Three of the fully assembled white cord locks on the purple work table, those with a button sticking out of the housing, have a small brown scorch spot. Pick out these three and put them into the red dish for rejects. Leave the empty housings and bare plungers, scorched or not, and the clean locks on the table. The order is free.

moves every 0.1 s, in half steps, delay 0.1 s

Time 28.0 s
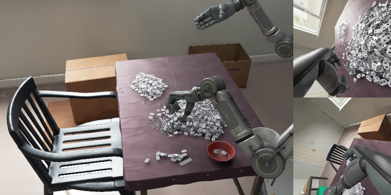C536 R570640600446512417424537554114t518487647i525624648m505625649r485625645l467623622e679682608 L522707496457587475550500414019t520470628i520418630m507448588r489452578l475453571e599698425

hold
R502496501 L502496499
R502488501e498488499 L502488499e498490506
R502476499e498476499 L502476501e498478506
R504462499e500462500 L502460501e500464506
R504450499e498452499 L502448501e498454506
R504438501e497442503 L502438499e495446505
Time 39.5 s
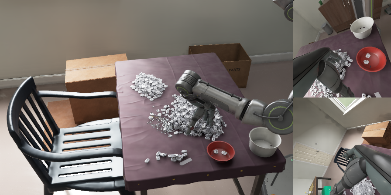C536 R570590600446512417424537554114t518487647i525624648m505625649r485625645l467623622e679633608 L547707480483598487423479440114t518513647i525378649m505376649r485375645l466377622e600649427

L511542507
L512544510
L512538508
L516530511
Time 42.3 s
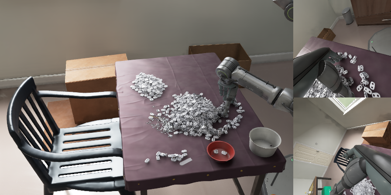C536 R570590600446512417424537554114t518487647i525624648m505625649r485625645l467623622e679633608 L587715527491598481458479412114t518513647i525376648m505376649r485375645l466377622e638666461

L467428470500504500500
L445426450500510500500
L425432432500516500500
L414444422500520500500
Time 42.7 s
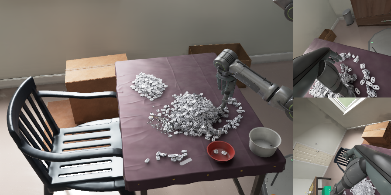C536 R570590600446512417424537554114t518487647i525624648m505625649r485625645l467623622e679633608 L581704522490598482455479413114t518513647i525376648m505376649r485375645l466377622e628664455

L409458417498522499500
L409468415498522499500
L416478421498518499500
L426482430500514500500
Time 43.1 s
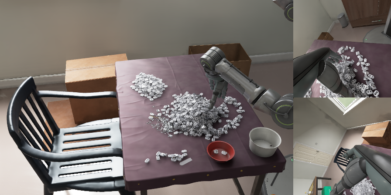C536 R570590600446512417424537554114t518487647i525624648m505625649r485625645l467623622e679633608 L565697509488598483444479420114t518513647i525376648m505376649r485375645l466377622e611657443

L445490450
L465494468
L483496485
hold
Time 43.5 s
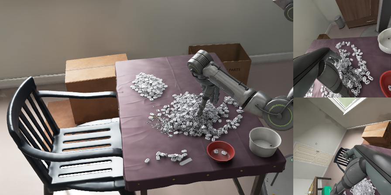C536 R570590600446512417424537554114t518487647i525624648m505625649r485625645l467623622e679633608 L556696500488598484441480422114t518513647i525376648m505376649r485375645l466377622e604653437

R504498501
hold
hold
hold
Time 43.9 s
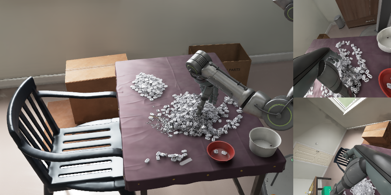C536 R570590600446512417424537554114t518487647i525624648m505625649r485625645l467623622e679633608 L556696500487598483441479422114t518513647i525376648m505376649r485375645l466377622e604653437

hold
hold
hold
hold
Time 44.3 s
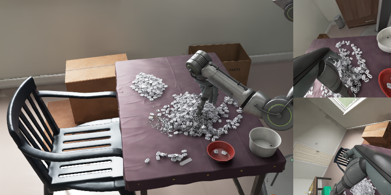C536 R570590600446512417424537554114t518487647i525624648m505625649r485625645l467623622e679633608 L556696500487598483441479422114t518513647i525376648m505376649r485375645l466377622e604653437

hold
hold
hold
hold
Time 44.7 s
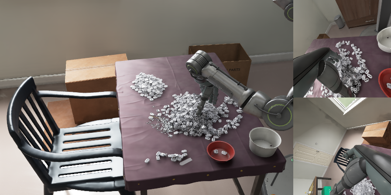C536 R570590600446512417424537554114t518487647i525624648m505625649r485625645l467623622e679633608 L556696500487598483441479422114t518513647i525376648m505376649r485375645l466377622e604653437

hold
hold
hold
hold
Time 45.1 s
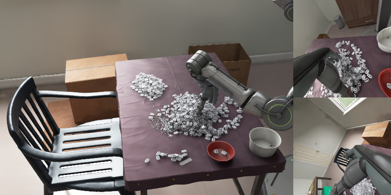C536 R570590600446512417424537554114t518487647i525624648m505625649r485625645l467623622e679633608 L556696500487598483441479422114t518513647i525376648m505376649r485375645l466377622e604653437

hold
hold
hold
hold
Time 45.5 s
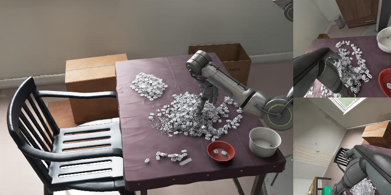C536 R570590600446512417424537554114t518487647i525624648m505625649r485625645l467623622e679633608 L556696500487598483441479422114t518513647i525376648m505376649r485375645l466377622e604653437

hold
hold
hold
hold
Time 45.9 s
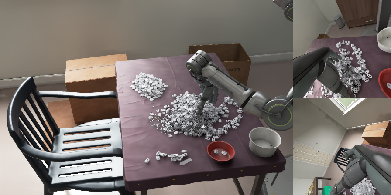C536 R570590600446512417424537554114t518487647i525624648m505625649r485625645l467623622e679633608 L556696500487598483441479422114t518513647i525376648m505376649r485375645l466377622e604653437

hold
hold
hold
hold
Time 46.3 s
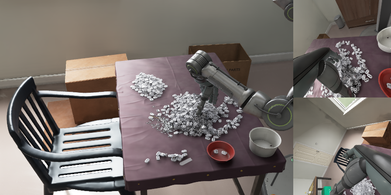C536 R570590600446512417424537554114t518487647i525624648m505625649r485625645l467623622e679633608 L556696500487598483441479422114t518513647i525376648m505376649r485375645l466377622e604653437

hold
hold
hold
hold
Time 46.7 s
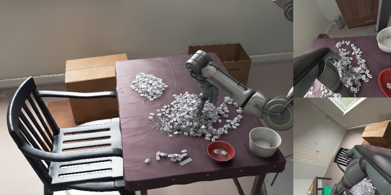C536 R570590600446512417424537554114t518487647i525624648m505625649r485625645l467623622e679633608 L556696500487598483441479422114t518513647i525376648m505376649r485375645l466377622e604653437

hold
hold
hold
hold
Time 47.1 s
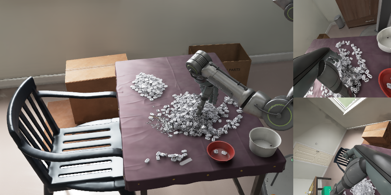C536 R570590600446512417424537554114t518487647i525624648m505625649r485625645l467623622e679633608 L556696500487598483441479422114t518513647i525376648m505376649r485375645l466377622e604653437

hold
hold
hold
hold
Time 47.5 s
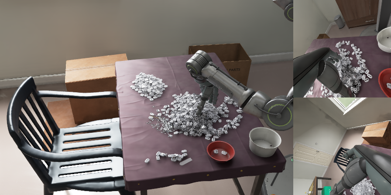C536 R570590600446512417424537554114t518487647i525624648m505625649r485625645l467623622e679633608 L556696500487598483441479422114t518513647i525376648m505376649r485375645l466377622e604653437

hold
hold
hold
hold
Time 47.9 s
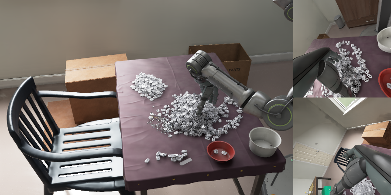C536 R570590600446512417424537554114t518487647i525624648m505625649r485625645l467623622e679633608 L556696500487598483441479422114t518513647i525376648m505376649r485375645l466377622e604653437

hold
hold
hold
hold
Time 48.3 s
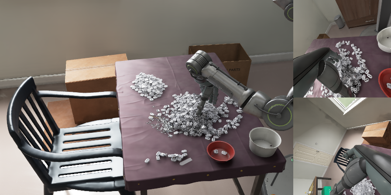C536 R570590600446512417424537554114t518487647i525624648m505625649r485625645l467623622e679633608 L556696500487598483441479422114t518513647i525376648m505376649r485375645l466377622e604653437

hold
hold
hold
hold
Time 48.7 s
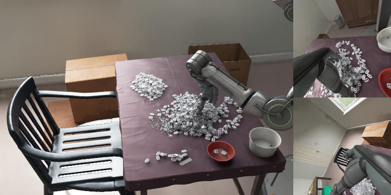C536 R570590600446512417424537554114t518487647i525624648m505625649r485625645l467623622e679633608 L556696500487598483441479422114t518513647i525376648m505376649r485375645l466377622e604653437

hold
hold
hold
hold
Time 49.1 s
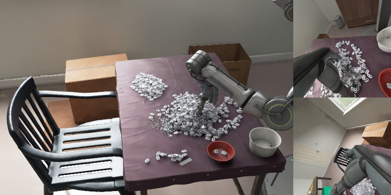C536 R570590600446512417424537554114t518487647i525624648m505625649r485625645l467623622e679633608 L556696500487598483441479422114t518513647i525376648m505376649r485375645l466377622e604653437

hold
hold
hold
hold
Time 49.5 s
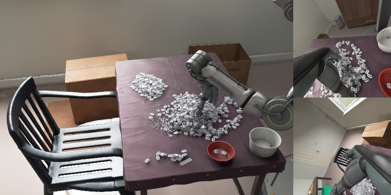C536 R570590600446512417424537554114t518487647i525624648m505625649r485625645l467623622e679633608 L556696500487598483441479422114t518513647i525376648m505376649r485375645l466377622e604653437

hold
hold
hold
hold
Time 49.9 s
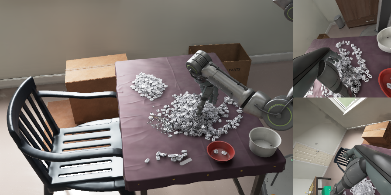C536 R570590600446512417424537554114t518487647i525624648m505625649r485625645l467623622e679633608 L556696500487598483441479422114t518513647i525376648m505376649r485375645l466377622e604653437

hold
hold
hold
hold
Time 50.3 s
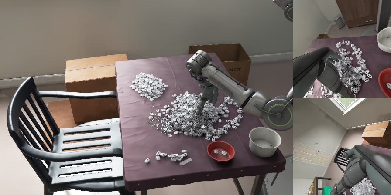C536 R570590600446512417424537554114t518487647i525624648m505625649r485625645l467623622e679633608 L556696500487598483441479422114t518513647i525376648m505376649r485375645l466377622e604653437

hold
hold
hold
hold
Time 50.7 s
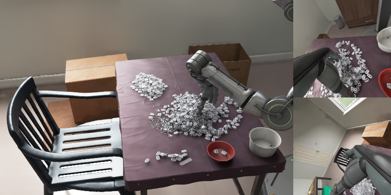C536 R570590600446512417424537554114t518487647i525624648m505625649r485625645l467623622e679633608 L556696500487598483441479422114t518513647i525376648m505376649r485375645l466377622e604653437

hold
hold
hold
hold
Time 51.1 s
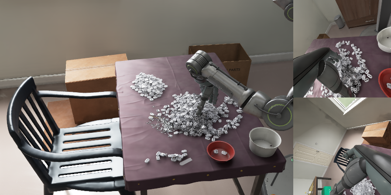C536 R570590600446512417424537554114t518487647i525624648m505625649r485625645l467623622e679633608 L556696500487598483441479422114t518513647i525376648m505376649r485375645l466377622e604653437

hold
hold
hold
hold
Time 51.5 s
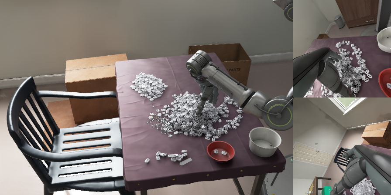C536 R570590600446512417424537554114t518487647i525624648m505625649r485625645l467623622e679633608 L556696500487598483441479422114t518513647i525376648m505376649r485375645l466377622e604653437

hold
hold
hold
hold
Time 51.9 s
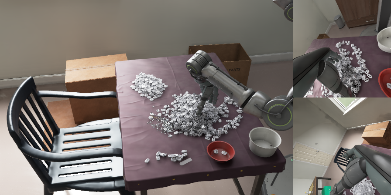C536 R570590600446512417424537554114t518487647i525624648m505625649r485625645l467623622e679633608 L556696500487598483441479422114t518513647i525376648m505376649r485375645l466377622e604653437

hold
hold
hold
hold
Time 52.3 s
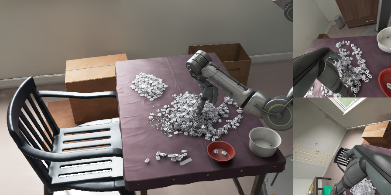C536 R570590600446512417424537554114t518487647i525624648m505625649r485625645l467623622e679633608 L556696500487598483441479422114t518513647i525376648m505376649r485375645l466377622e604653437

hold
hold
hold
hold
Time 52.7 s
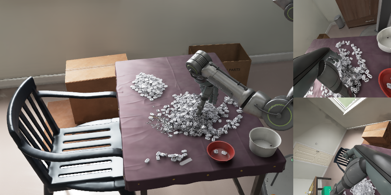C536 R570590600446512417424537554114t518487647i525624648m505625649r485625645l467623622e679633608 L556696500487598483441479422114t518513647i525376648m505376649r485375645l466377622e604653437

hold
hold
hold
hold
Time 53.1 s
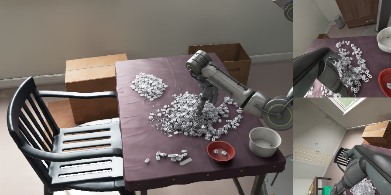C536 R570590600446512417424537554114t518487647i525624648m505625649r485625645l467623622e679633608 L556696500487598483441479422114t518513647i525376648m505376649r485375645l466377622e604653437

hold
hold
hold
hold
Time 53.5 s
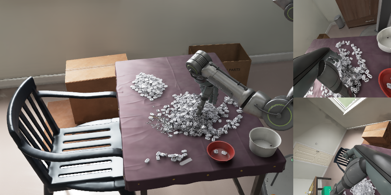C536 R570590600446512417424537554114t518487647i525624648m505625649r485625645l467623622e679633608 L556696500487598483441479422114t518513647i525376648m505376649r485375645l466377622e604653437

hold
hold
hold
hold
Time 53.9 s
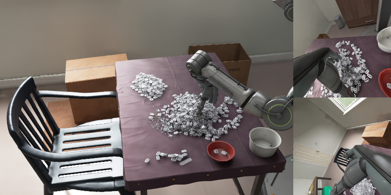C536 R570590600446512417424537554114t518487647i525624648m505625649r485625645l467623622e679633608 L556696500487598483441479422114t518513647i525376648m505376649r485375645l466377622e604653437

hold
hold
hold
hold
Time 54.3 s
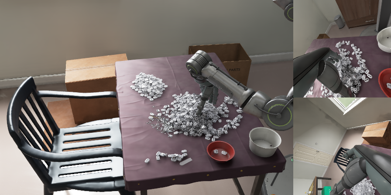C536 R570590600446512417424537554114t518487647i525624648m505625649r485625645l467623622e679633608 L556696500487598483441479422114t518513647i525376648m505376649r485375645l466377622e604653437

hold
hold
hold
hold
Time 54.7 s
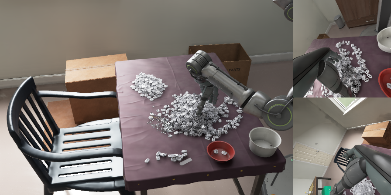C536 R570590600446512417424537554114t518487647i525624648m505625649r485625645l467623622e679633608 L556696500487598483441479422114t518513647i525376648m505376649r485375645l466377622e604653437

hold
hold
hold
hold
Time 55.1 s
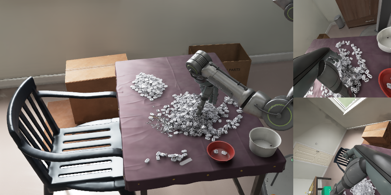C536 R570590600446512417424537554114t518487647i525624648m505625649r485625645l467623622e679633608 L556696500487598483441479422114t518513647i525376648m505376649r485375645l466377622e604653437

hold
hold
hold
hold
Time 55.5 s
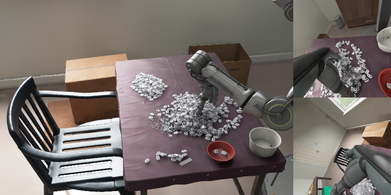C536 R570590600446512417424537554114t518487647i525624648m505625649r485625645l467623622e679633608 L556696500487598483441479422114t518513647i525376648m505376649r485375645l466377622e604653437

hold
hold
hold
hold
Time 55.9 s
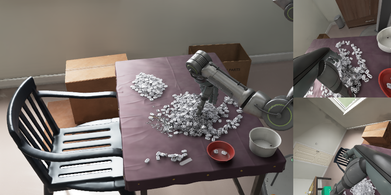C536 R570590600446512417424537554114t518487647i525624648m505625649r485625645l467623622e679633608 L556696500487598483441479422114t518513647i525376648m505376649r485375645l466377622e604653437

hold
hold
hold
hold
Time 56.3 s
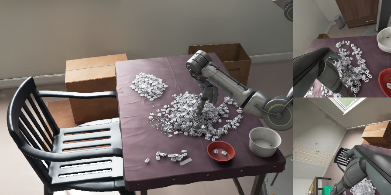C536 R570590600446512417424537554114t518487647i525624648m505625649r485625645l467623622e679633608 L556696500487598483441479422114t518513647i525376648m505376649r485375645l466377622e604653437

hold
hold
hold
hold
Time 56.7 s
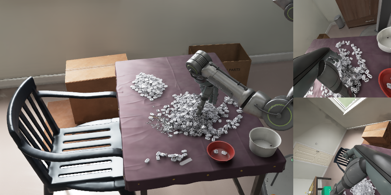C536 R570590600446512417424537554114t518487647i525624648m505625649r485625645l467623622e679633608 L556696500487598483441479422114t518513647i525376648m505376649r485375645l466377622e604653437

hold
hold
hold
hold
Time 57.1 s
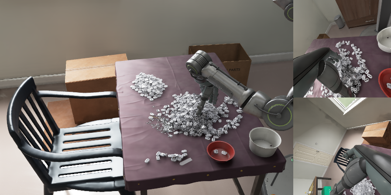C536 R570590600446512417424537554114t518487647i525624648m505625649r485625645l467623622e679633608 L556696500487598483441479422114t518513647i525376648m505376649r485375645l466377622e604653437

hold
hold
hold
hold
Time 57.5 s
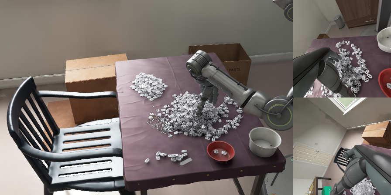C536 R570590600446512417424537554114t518487647i525624648m505625649r485625645l467623622e679633608 L556696500487598483441479422114t518513647i525376648m505376649r485375645l466377622e604653437

hold
hold
hold
hold
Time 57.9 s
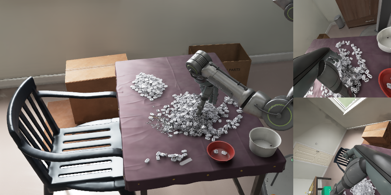C536 R570590600446512417424537554114t518487647i525624648m505625649r485625645l467623622e679633608 L556696500487598483441479422114t518513647i525376648m505376649r485375645l466377622e604653437

hold
hold
hold
hold
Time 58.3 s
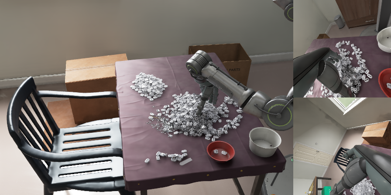C536 R570590600446512417424537554114t518487647i525624648m505625649r485625645l467623622e679633608 L556696500487598483441479422114t518513647i525376648m505376649r485375645l466377622e604653437

hold
hold
hold
hold
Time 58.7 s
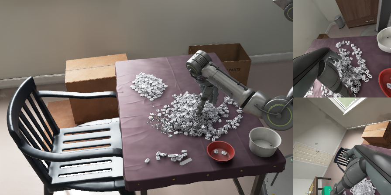C536 R570590600446512417424537554114t518487647i525624648m505625649r485625645l467623622e679633608 L556696500487598483441479422114t518513647i525376648m505376649r485375645l466377622e604653437

hold
hold
hold
hold
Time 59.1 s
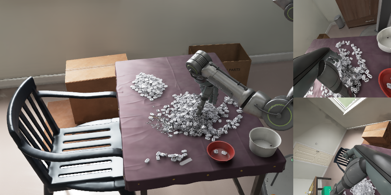C536 R570590600446512417424537554114t518487647i525624648m505625649r485625645l467623622e679633608 L556696500487598483441479422114t518513647i525376648m505376649r485375645l466377622e604653437

hold
hold
hold
hold
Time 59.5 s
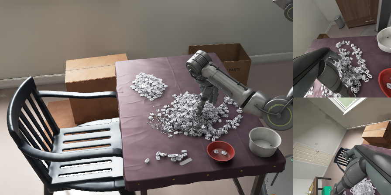C536 R570590600446512417424537554114t518487647i525624648m505625649r485625645l467623622e679633608 L556696500487598483441479422114t518513647i525376648m505376649r485375645l466377622e604653437

hold
hold
hold
hold
